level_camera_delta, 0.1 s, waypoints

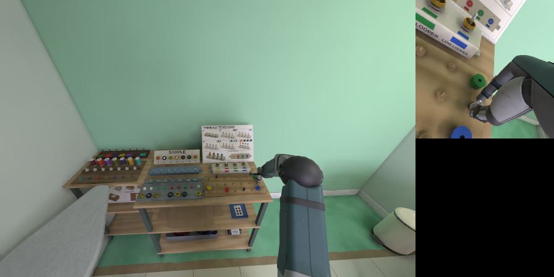R 340 728 647, 0 100 0, 26 0 96, 3, tips 15 32 125, 16 57 127, 6 43 74. Camera 764, 0 52 85, 100 0 0

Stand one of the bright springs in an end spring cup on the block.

R500496500500500500497t501509497i501491496m500500495
